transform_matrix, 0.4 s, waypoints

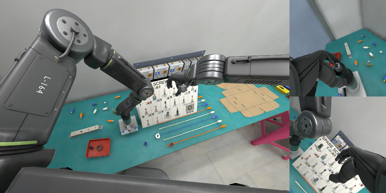R 462 -101 331, 0 0 -100, 86 50 0, 40, tips 12 13 105, 20 66 105, 5 65 105, -8 34 56, -18 33 50. L 423 138 192, 19 15 -97, 63 -78 0, 44, tips 12 -11 104, 20 -67 105, 5 -68 106, -8 -34 55, -18 -33 50. Base. Head 4 52. Camera 129 5 700, 61 5 -79, 8 -100 0
right matrix: -0.502 0.865 -0.001 0.462 0.865 0.502 0.003 -0.101 0.003 0.001 -1.000 0.331; gripper: 0.040; thumb: 0.012 0.013 0.105; index: 0.020 0.066 0.105; middle: 0.005 0.065 0.105; ring: -0.008 0.034 0.056; little: -0.018 0.033 0.050
left matrix: 0.757 0.625 0.191 0.423 0.607 -0.780 0.151 0.138 0.243 0.002 -0.970 0.192; gripper: 0.044; thumb: 0.012 -0.011 0.104; index: 0.020 -0.067 0.105; middle: 0.005 -0.068 0.106; ring: -0.008 -0.034 0.055; little: -0.018 -0.033 0.050
base: 0.000 0.000 0.000
head: 0.076 0.908

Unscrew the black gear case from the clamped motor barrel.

right middle: 0.005 0.066 0.105; ring: -0.008 0.034 0.055
left matrix: 0.694 0.699 0.174 0.422 0.680 -0.715 0.162 0.140 0.237 0.006 -0.971 0.192; gripper: 0.029; thumb: 0.013 -0.018 0.104; index: 0.020 -0.059 0.105; middle: 0.005 -0.058 0.106; little: -0.017 -0.033 0.049
